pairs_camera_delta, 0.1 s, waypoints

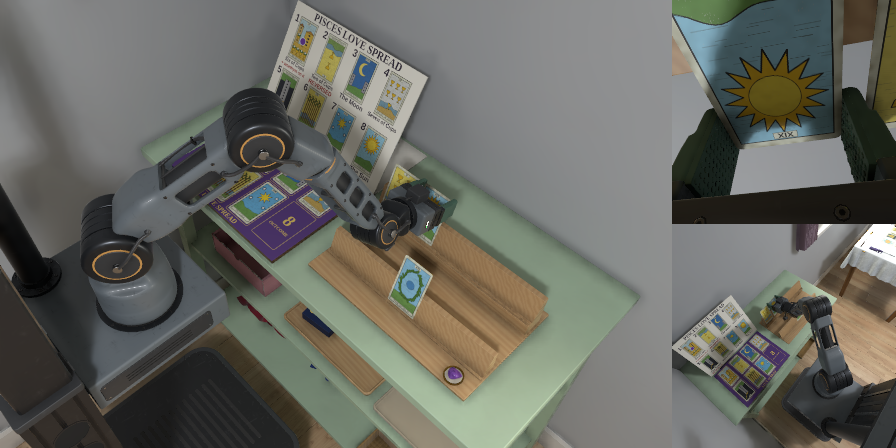R 203 -53 1327, 69 -31 65, -69 -56 47, 70. Base. Camera 1121, 0 -64 -76

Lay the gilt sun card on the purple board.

position x=+8 y=-33 z=-26 rotation rx=+0.0 ry=+0.1 rz=+0.0 grip=-1 | base forward=+0 left=+0 turn_left=+0.0
